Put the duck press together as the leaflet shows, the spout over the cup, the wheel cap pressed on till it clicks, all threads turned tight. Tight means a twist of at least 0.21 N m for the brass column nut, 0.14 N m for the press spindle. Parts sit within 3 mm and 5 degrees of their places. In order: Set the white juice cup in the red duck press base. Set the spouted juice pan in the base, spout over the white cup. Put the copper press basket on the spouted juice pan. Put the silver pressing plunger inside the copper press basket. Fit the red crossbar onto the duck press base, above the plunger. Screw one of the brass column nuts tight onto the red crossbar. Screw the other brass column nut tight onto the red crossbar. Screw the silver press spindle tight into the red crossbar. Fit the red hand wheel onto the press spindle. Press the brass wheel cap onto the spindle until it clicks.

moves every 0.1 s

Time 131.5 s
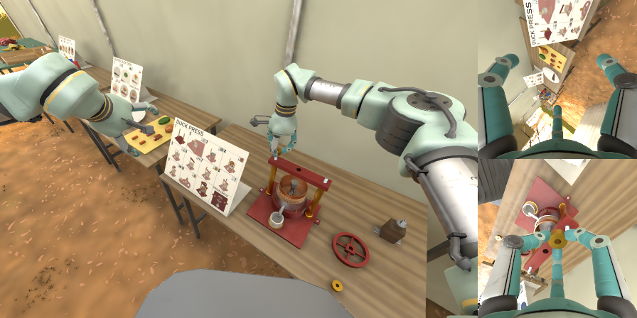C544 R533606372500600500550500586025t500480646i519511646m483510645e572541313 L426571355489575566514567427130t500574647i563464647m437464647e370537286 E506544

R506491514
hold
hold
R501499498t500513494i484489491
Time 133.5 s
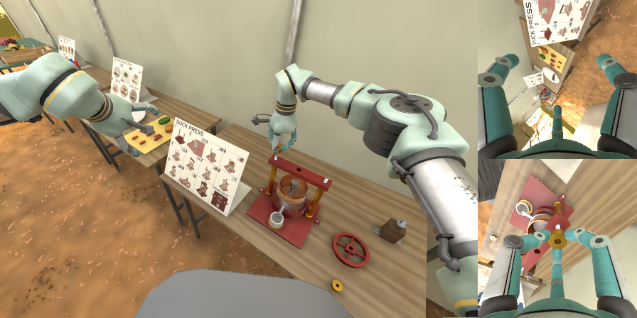C544 R535609376500600500550500586025t500480646i519510646m483509645e569543314 L426571355489575566514567427130t500574647i563464647m437464647e370537286 E506544

R502517498
R501513497
R501507497
hold
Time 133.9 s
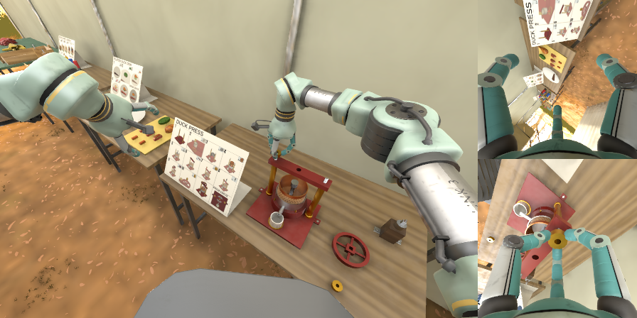C544 R535614376500600500550500586025t500480646i519510646m483509645e569547314 L426571355489575566514567427130t500574647i563464647m437464647e370537285 E506544

hold
hold
R500502498
R500505498
R500507498
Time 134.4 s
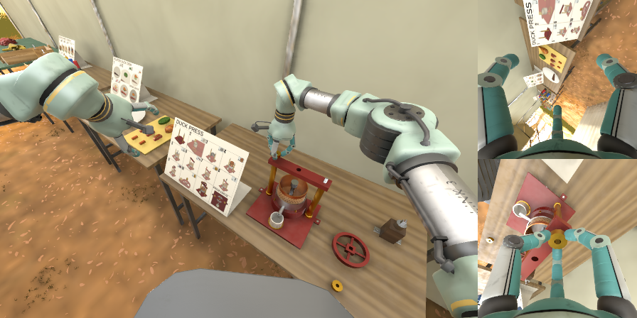C544 R535615376500600500550500586025t500480646i519510646m483510645e569548314 L426571355489575566514567427130t500574647i563464647m437464647e370537286 E506544

R500506498500504501500
R500504498500523501500
R500502498500545501500e496510501
R499500497500562500500
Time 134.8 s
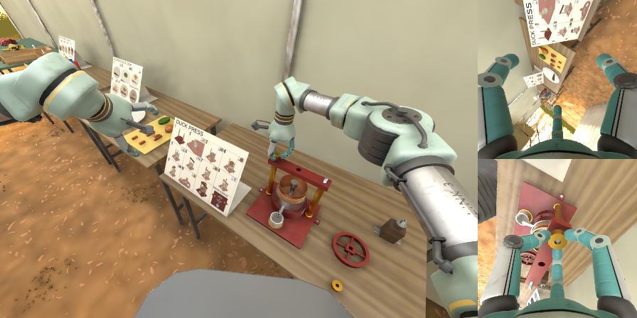C544 R535617376500600500574500567025t500480646i519510646m483510646e569549314 L426571355489575566514567427130t500574647i563464647m437464647e369537286 E506544

R500500498500568500500
R500500498500570500500
R500500498500571500500
R500500498500571500500e495510500
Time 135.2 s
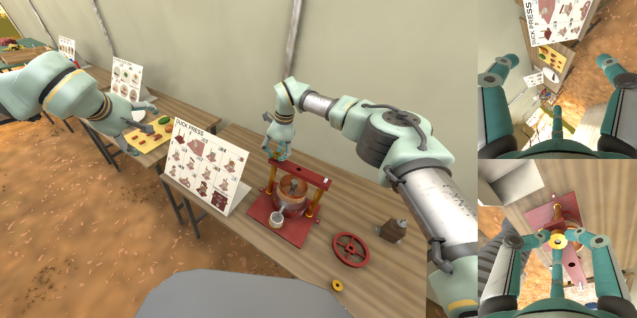C544 R535616376500600500600500491025t500480646i519510646m483510646e569551314 L426571355489575566514567427130t500574647i563464647m437464647e370537286 E506544

R501500498500571500500
R501500498500570500500
R501500498500570500500
R501500498500570500500
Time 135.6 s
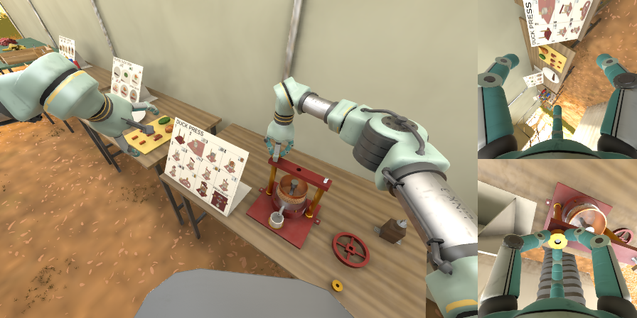C544 R535617376500600500561500421025t500480646i519510646m483510646e569554314 L426571355489575566514567427130t500574647i563464647m437464647e370537286 E506544

R501500498500570500500
R502500498500570500500
R502500498500570500500e494512500
R502500498500570500500
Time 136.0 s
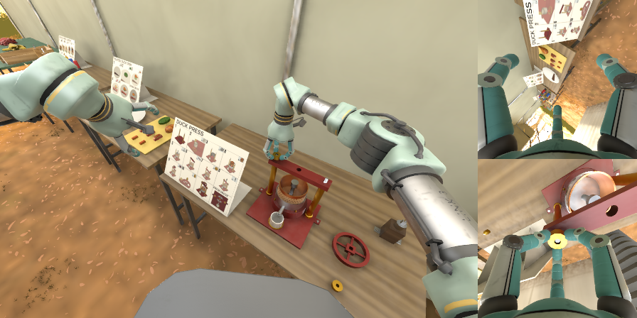C544 R535617376500600500483500401025t500480646i519510646m483509646e569556314 L426571355489575566514567427130t500574647i563464647m437464647e370537286 E506544

R502500497500571500500
R502500497500571500500
R502500497500570500500
R502500497499570500500
